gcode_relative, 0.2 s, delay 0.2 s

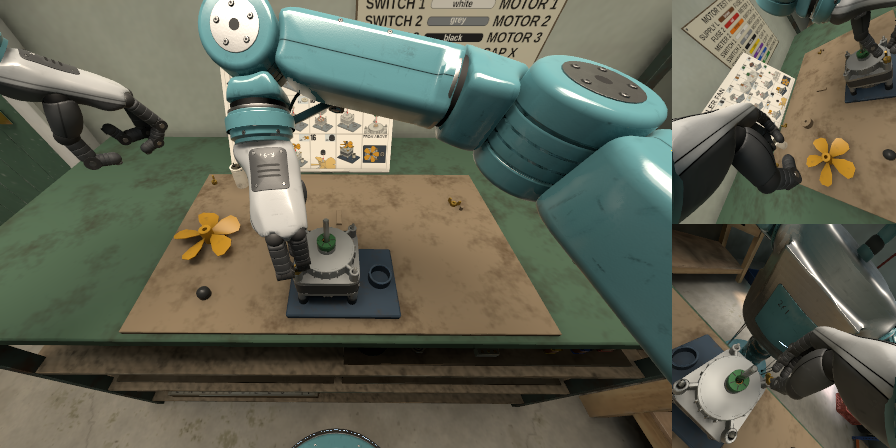R 374 52 146, -1 0 -100, -99 -14 1, 7, tips 15 36 124, 24 58 125, 6 58 125. L 499 284 202, 0 0 -100, -70 71 0, 13, tips 17 -27 106, 17 -67 107, 6 -43 75. Base. Head 0 48. Camera 200 0 399, 67 0 -74, 0 -100 0

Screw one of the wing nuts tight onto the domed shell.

T1 G91 G1 X-0.3 Y-0.8 Z-2.2 A-0.2 B0.1 C-22.5 S7.2
T2 G91 G1 X0.0 Y0.0 Z0.0 A0.0 B0.0 C0.0 S12.8
